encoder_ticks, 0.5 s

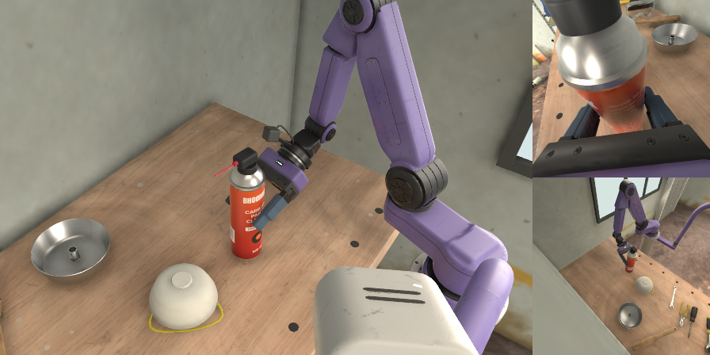R joints 18 -4 28 145 85 60 9, 384 89 113, 19 84 -50, 98 -22 0, 67. Camera -9 628 797, 41 -62 -67, -82 -57 4
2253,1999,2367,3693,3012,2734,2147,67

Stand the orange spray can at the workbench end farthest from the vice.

2297,2049,2311,3658,3036,2726,2251,47
